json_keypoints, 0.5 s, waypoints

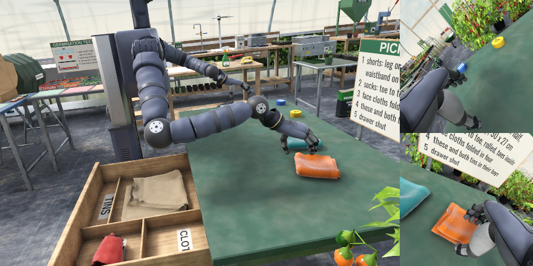R 538 -473 896, 22 11 -97, 93 -31 18, 56, tips 15 11 125, 21 82 126, 4 82 125, -13 83 121, -27 85 109. L 524 204 908, 26 0 -97, -97 -1 -26, 88, tips 15 5 124, 21 -98 126, 4 -99 126, -13 -99 122, -27 -99 105. Base. Camera 139 -1234 1317, 8 92 -38, 99 -13 -9
{"right": {"points": [511.4, -486.1, 1012.5, 502.3, -461.4, 889.4, 573.4, -485.1, 902.9], "thumb": [14.8, 11.2, 124.5], "index": [20.9, 82.3, 125.8], "middle": [4.4, 82.4, 125.5], "ring": [-12.6, 82.8, 121.4], "little": [-27.3, 84.8, 109.4]}, "left": {"points": [493.4, 204.3, 1024.1, 472.1, 203.6, 894.2, 576.8, 204.4, 922.3], "thumb": [15.1, 4.9, 124.3], "index": [20.9, -98.4, 125.6], "middle": [4.1, -98.6, 125.6], "ring": [-12.6, -99.0, 121.8], "little": [-27.4, -98.8, 105.3]}, "base": [0.0, 0.0, 0.000]}

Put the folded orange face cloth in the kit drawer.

{"right": {"points": [532.6, -486.8, 978.4, 524.2, -461.4, 856.5, 587.8, -484.8, 866.5], "thumb": [15.1, 14.0, 124.2], "index": [20.9, 79.7, 125.3], "middle": [4.4, 78.8, 125.5], "ring": [-12.6, 79.8, 121.4], "little": [-27.3, 81.8, 109.4]}, "left": {"points": [493.5, 204.5, 1024.0, 472.3, 203.7, 894.1, 577.0, 204.6, 922.2], "thumb": [15.1, 4.4, 124.2], "index": [20.9, -98.4, 125.7], "middle": [4.1, -98.8, 125.6], "ring": [-12.6, -98.8, 121.1], "little": [-27.4, -99.2, 104.8]}}
